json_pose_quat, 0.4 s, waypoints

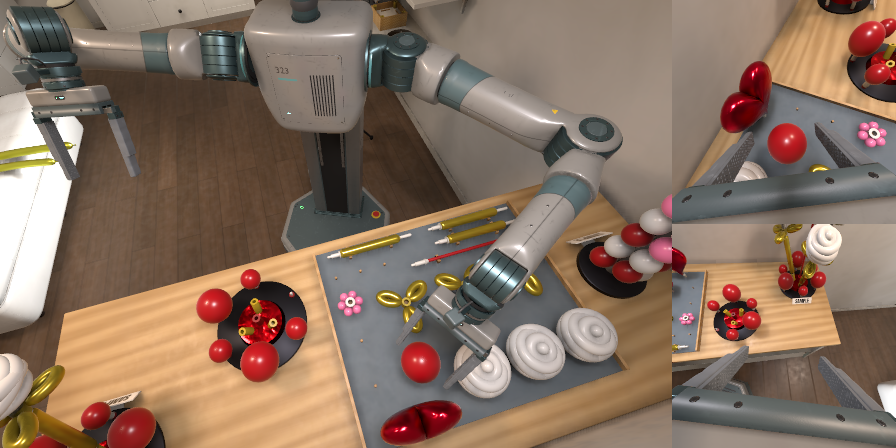R 474 -377 396, 49 9 -87, 17 -98 0, 128. L 708 345 149, 43 -30 -85, -58 -81 0, 112. Base. Camera 832 217 882, -51 -13 -85, -16 99 -6
{"right": {"position": [0.474, -0.377, 0.396], "rotation": [0.022, -0.963, -0.084, -0.256], "gripper": 0.128}, "left": {"position": [0.708, 0.345, 0.149], "rotation": [0.082, 0.916, -0.293, 0.262], "gripper": 0.112}, "base": [0.000, 0.000, 0.000]}

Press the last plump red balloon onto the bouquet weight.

{"left": {"position": [0.709, 0.345, 0.073]}}
